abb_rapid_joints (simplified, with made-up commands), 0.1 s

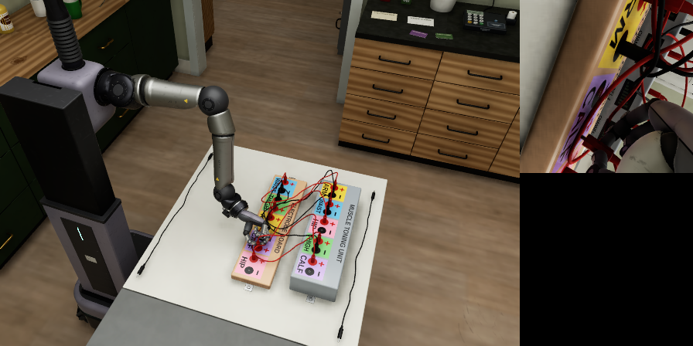R joints -39 102 109 94 19 54 -52, -93 -652 47, -79 -37 -50, 42 -91 1, 0, tips 15 30 90, 15 48 93, 5 38 53, -8 36 46. Torso joints 826. Base. Camera -892 -941 1185, 68 24 -69, 34 -94 1
MoveAbsJ [-38.6,101.7,108.5,94.3,19.4,53.7,-51.7], v10, fine, tool0;
g_MoveTo 0.0;
Set_thumb [15.0,30.4,90.5];
Set_index [15.2,47.8,92.9];
Set_middle [5.1,37.5,53.0];
Set_ring [-8.2,36.3,46.4];
Set_torso [825.5];
Set_base [0.0,0.0,0.0];

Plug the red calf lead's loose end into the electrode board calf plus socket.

MoveAbsJ [-37.9,99.5,108.9,93.5,18.8,56.8,-50.5], v100, fine, tool0;
Set_thumb [19.3,54.8,71.8];
Set_index [22.1,21.8,70.0];
Set_ring [-8.2,36.4,46.4];
